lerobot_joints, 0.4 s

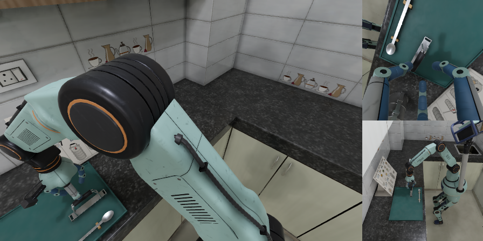R joints -24 25 92 -4 55 26, 465 211 121, 0 0 -100, 100 2 0, 47, tips 0 -32 147, 27 16 147, -28 16 147. Torso joints 260. Base. Camera 31 149 656, 51 -55 -67, -73 -68 0
{"j1.pos": -24.2, "j2.pos": 24.5, "j3.pos": 92.5, "j4.pos": -4.5, "j5.pos": 55.3, "j6.pos": 25.6, "grip.pos": 33, "thumb_x.pos": 0.0, "thumb_y.pos": -31.6, "thumb_z.pos": 146.9, "index_x.pos": 27.1, "index_y.pos": 15.5, "index_z.pos": 146.8, "middle_x.pos": -27.7, "middle_y.pos": 16.2, "middle_z.pos": 146.6, "t1.pos": 259.9, "forward.pos": 0.0, "left.pos": 0.0, "turn_left.pos": 0.0}

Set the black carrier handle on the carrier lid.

{"j1.pos": -24.2, "j2.pos": 24.8, "j3.pos": 93.0, "j4.pos": -4.4, "j5.pos": 54.5, "j6.pos": 25.5, "grip.pos": 33, "thumb_x.pos": 0.0, "thumb_y.pos": -31.6, "thumb_z.pos": 147.0, "index_x.pos": 27.0, "index_y.pos": 15.5, "index_z.pos": 146.9, "middle_x.pos": -27.1, "middle_y.pos": 15.5, "middle_z.pos": 146.7, "t1.pos": 259.9, "forward.pos": 0.0, "left.pos": 0.0, "turn_left.pos": 0.0}
